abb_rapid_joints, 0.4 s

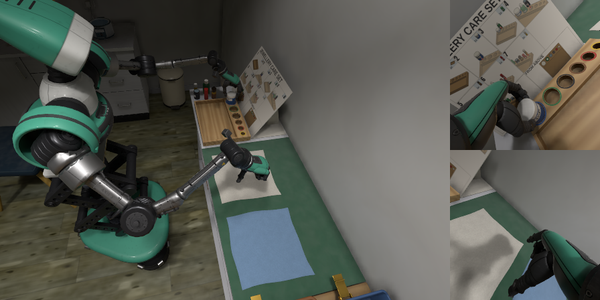R joints 49 36 -22 91 39 -81 13, 620 -273 133, 0 -1 -100, 99 11 0, 72, tips 15 -12 123, 15 105 124, 6 44 75, -10 40 66, -22 39 60. L joints 60 37 -36 67 52 -65 -2, 675 293 82, 0 0 -100, -97 25 0, 42, tips 15 -17 124, 24 -74 125, 6 -74 125, -10 -43 56, -22 -42 51. Torso joints 241. Base. Camera 373 -729 863, 18 62 -76, 98 -22 5
T_ROB_R: MoveAbsJ [48.8,36.3,-22.2,91.2,38.8,-81.0,12.6], vmax, fine, tool0;
T_ROB_R: g_MoveTo 72.0;
T_ROB_R: Set_thumb [15.1,-12.3,123.0];
T_ROB_R: Set_index [15.2,105.5,123.7];
T_ROB_R: Set_middle [6.1,43.8,74.6];
T_ROB_R: Set_ring [-10.4,40.4,65.7];
T_ROB_R: Set_little [-21.7,39.3,59.9];
T_ROB_L: MoveAbsJ [59.7,36.5,-36.2,67.5,52.3,-64.7,-2.2], vmax, fine, tool0;
T_ROB_L: g_MoveTo 42.4;
T_ROB_L: Set_thumb [15.5,-16.9,124.3];
T_ROB_L: Set_index [23.8,-74.2,125.2];
T_ROB_L: Set_middle [6.0,-74.5,125.2];
T_ROB_L: Set_ring [-9.8,-43.3,55.7];
T_ROB_L: Set_little [-21.9,-41.8,50.6];
Set_torso [241.4];
Set_base [0.0,0.0,0.0];

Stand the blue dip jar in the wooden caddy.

T_ROB_R: MoveAbsJ [48.7,36.3,-22.2,91.2,38.8,-81.0,12.7], vmax, fine, tool0;
T_ROB_R: g_MoveTo 71.7;
T_ROB_R: Set_thumb [14.9,-12.0,123.1];
T_ROB_R: Set_index [15.5,105.7,124.2];
T_ROB_R: Set_middle [6.2,43.3,74.5];
T_ROB_R: Set_ring [-10.4,40.4,65.6];
T_ROB_R: Set_little [-21.3,39.5,59.9];
T_ROB_L: MoveAbsJ [58.8,36.3,-36.3,67.0,52.1,-63.5,-2.5], vmax, fine, tool0;
T_ROB_L: g_MoveTo 27.9;
T_ROB_L: Set_thumb [17.1,-38.0,120.2];
T_ROB_L: Set_index [22.6,-63.9,123.3];
T_ROB_L: Set_middle [5.9,-63.2,122.2];
T_ROB_L: Set_ring [-9.9,-43.5,55.6];
T_ROB_L: Set_little [-21.1,-41.0,51.3];
Set_base [-0.1,0.2,0.0];
